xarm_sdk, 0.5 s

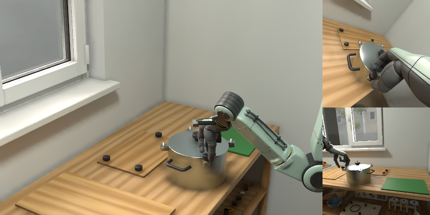R 445 139 945, 4 -3 -100, 82 -57 5, 38, tips 15 28 148, 32 84 149, 7 85 150, -13 51 72. Base. Camera -448 1210 1662, 67 -64 -37, -68 -73 2
arm.set_servo_cartesian([445.3, 138.9, 945.1, 176.9, 0.1, 55.5])
arm.set_gripper_position(277)
arm.move_thumb(14.7, 28.3, 147.7)
arm.move_index(31.8, 84.5, 149.2)
arm.move_middle(6.5, 85.4, 149.7)
arm.move_ring(-13.3, 50.7, 72.1)
base.move(0.0, 0.0, 0.0)

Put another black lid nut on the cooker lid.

arm.set_servo_cartesian([523.6, 155.4, 976.4, 177.8, 0.2, 64.8])
arm.set_gripper_position(324)
arm.move_thumb(18.5, 24.5, 148.7)
arm.move_index(30.8, 87.9, 149.8)
arm.move_middle(7.3, 88.6, 150.2)
arm.move_ring(-13.3, 48.6, 78.8)
base.move(0.2, 0.0, 0.0)
